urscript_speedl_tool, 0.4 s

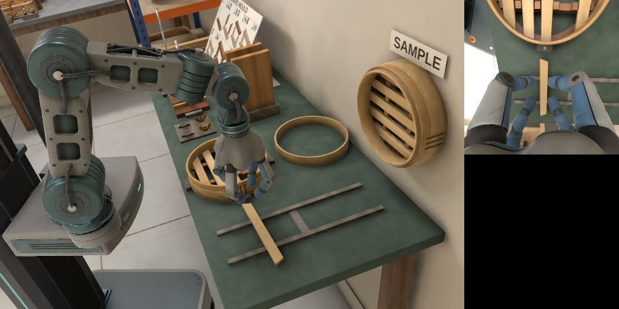R -59 614 692, 0 100 0, 90 0 -43, 39, tips 0 -29 158, 29 0 158, 0 29 158, -29 0 157. Base. Camera 720, -9 59 80, 99 15 0

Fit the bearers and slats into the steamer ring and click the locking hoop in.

speedl(in_tool([-0.062, 0.080, 0.084, 0.00, 0.00, 0.00]), a=5)
rq_move(192)
set_thumb([0.000, 0.000, 0.000])
set_index([0.000, 0.000, 0.000])
set_middle([0.000, 0.000, 0.000])
set_ring([0.000, 0.000, 0.000])
set_base([0.000, 0.000, 0.000])
